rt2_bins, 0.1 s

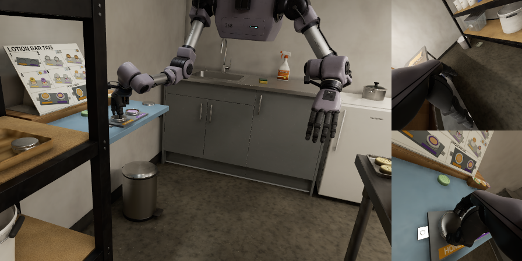R 487 -384 41, -1 0 -100, -50 -87 0, 51, tips 15 14 125, 24 81 126, 5 79 125, -11 40 65, -27 39 57. L 473 425 139, 0 0 -100, -100 0 0, 96, tips 15 12 123, 26 -105 124, 5 -106 125, -16 -106 122, -40 -102 103. Base. Camera 1428 492 424, -84 -43 -33, -48 88 7

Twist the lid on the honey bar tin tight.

0 128 128 129 128 128 163 108 128 128 128 128 128 128 128 129 128 128 128 128 128 128 128 128 128 128 128 128 128 0 128 128 128 128 128 128 128 128 128 128 128 128 128 128 128 128 128 128
